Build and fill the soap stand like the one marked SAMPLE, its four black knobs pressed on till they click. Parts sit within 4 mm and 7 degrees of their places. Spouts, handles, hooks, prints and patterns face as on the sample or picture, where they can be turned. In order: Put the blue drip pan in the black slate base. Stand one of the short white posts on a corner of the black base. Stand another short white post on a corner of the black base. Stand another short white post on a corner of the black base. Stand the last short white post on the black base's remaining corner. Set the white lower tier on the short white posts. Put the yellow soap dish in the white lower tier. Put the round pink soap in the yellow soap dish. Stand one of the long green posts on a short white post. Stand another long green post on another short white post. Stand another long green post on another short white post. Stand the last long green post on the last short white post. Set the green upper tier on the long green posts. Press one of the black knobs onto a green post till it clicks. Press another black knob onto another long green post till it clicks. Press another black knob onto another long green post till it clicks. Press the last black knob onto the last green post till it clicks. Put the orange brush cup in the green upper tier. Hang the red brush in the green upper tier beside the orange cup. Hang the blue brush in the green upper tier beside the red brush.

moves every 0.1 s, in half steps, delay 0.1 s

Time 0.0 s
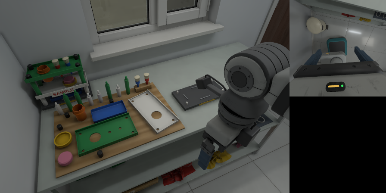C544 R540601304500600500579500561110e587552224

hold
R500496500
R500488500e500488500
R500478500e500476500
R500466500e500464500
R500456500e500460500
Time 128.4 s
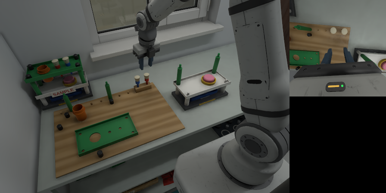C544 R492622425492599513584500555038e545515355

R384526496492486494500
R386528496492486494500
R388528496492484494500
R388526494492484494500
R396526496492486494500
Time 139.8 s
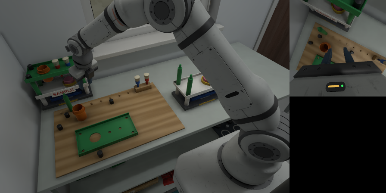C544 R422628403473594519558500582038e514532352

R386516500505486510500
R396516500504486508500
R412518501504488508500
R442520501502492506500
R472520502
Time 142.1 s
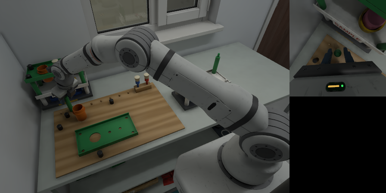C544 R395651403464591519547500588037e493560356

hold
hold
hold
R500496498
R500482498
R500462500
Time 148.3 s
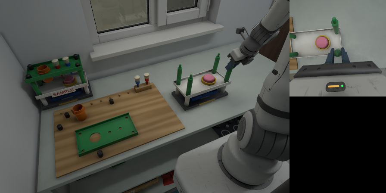C544 R596629429485591538593500538021e585507346

R500516500
R500518500
R500520500
R500522500
R500520500500500500500
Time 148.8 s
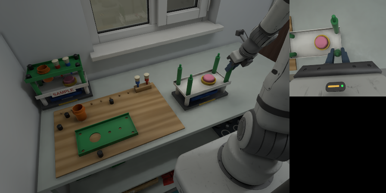C544 R597631429485591538593500538021e586508348

R500520500
R498526500
R500500502
hold
hold
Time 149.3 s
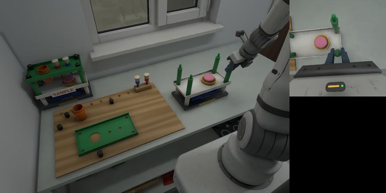C544 R597631429484591538593500538021e586508348

hold
hold
hold
R498502500500500500511
hold
hold
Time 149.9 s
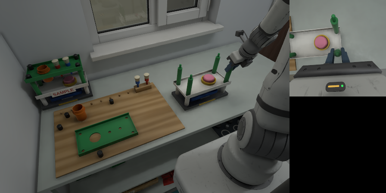C544 R597631429485591538593500538021e586508348

hold
R500498498
hold
hold
R500496500
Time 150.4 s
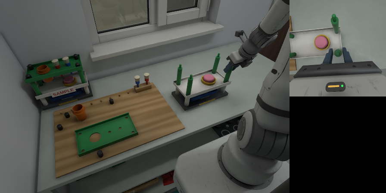C544 R596632429485591538593500538032e586508348

R502476500
R500452500
R494422496500498500500
R483404491498496500500
R461406480496488498500
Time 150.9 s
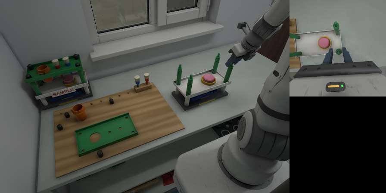C544 R596623429484591538592500538032e583506341

R436426467496480498486
R413460457494474496500
R403490449492470496500
R397512446492468496500
R397520446492468496500
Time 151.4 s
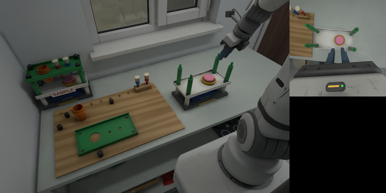C544 R577608418481593530583499556018e576503324

R397522444494466496500
R397522446494466496500
R397520446494466496500
R397520446494468494500
R399522446494468494500
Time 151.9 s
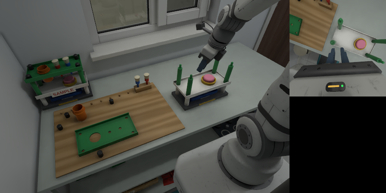C544 R551613404478596519564499577018e575503318

R399522446494468494500
R397522446494468494500
R397520446496466494500
R397520448496466494500
R399520448496468494500
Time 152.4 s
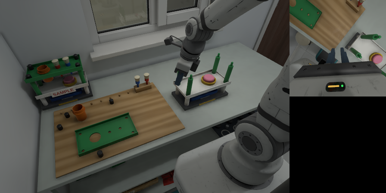C544 R528618391481598510542499591018e573503320

R399522448496468492500
R399522446498466494500
R397522446498466494500
R397520448498468494500
R397520448498468492500
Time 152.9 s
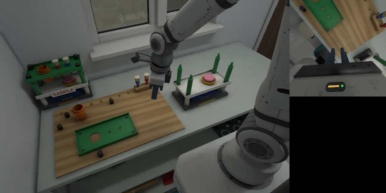C544 R503623376486599503515499599018e563504327

R399522448498468492500
R399522448500468492500
R397522450500468494500
R397522450500468494500
R401528449500468492500
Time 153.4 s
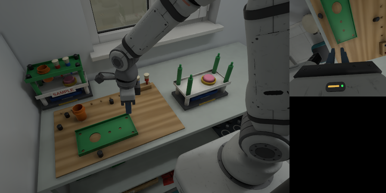C544 R475628361494600500484499599018e545508331

R409546453502470494500
R420566460502474496500
R442588471500480496500
R463600482500488498500
R481602489500494500500
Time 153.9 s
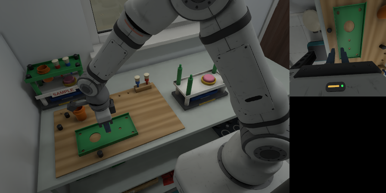C544 R456644351500600500462500593018e523519332

R492590496
R498564498
R500540500
R500516500
hold
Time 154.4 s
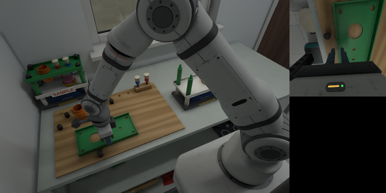C544 R454661350500600500461500592018e510529335

hold
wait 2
R500514500
R498528500500500498500
R498532500
R498524500
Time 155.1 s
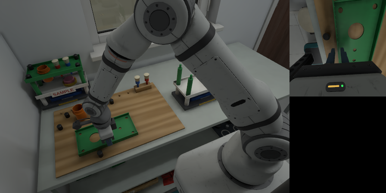C544 R454664350500600500461500592018e508531336

R502512500
hold
hold
R500500500
R500500500500500500482
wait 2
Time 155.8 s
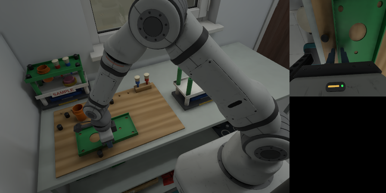C544 R454667350500600500461500592018e506533336

hold
hold
hold
R500498500
R500490500
R500478500
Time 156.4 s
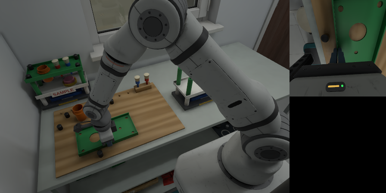C544 R454667350500600500461500592003e506533336

R502452502
R504428502
R508404506
R515392509
R525388515
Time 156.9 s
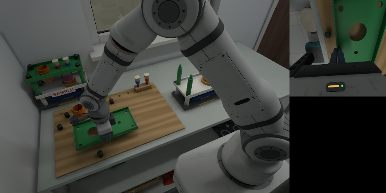C544 R455654350500600500461500592003e514525334

R535392520
R548400527
R560410535
R574424542
R583438547
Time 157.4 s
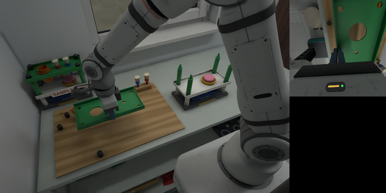C544 R465627357500600500461500592003e534512332

R589452551
R593464553
R597478555
R599486557
R599490557
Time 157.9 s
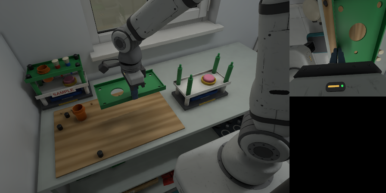C544 R487616370500600500461500592003e553506330

R599490557
R601490556
R601488558
R599490559
R599490559
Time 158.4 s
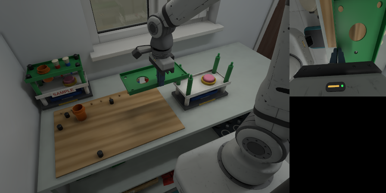C544 R510614383500600499461501592003e565504327

R599490559504500498500
R599490559
R599490557
R601490558
R601492558
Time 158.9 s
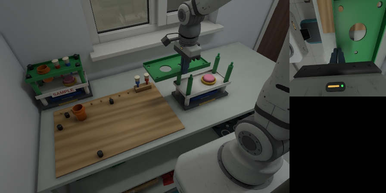C544 R535611398500600501461499592003e570503327

R602492560
R600496561
R599500559
R591508553
R579514548
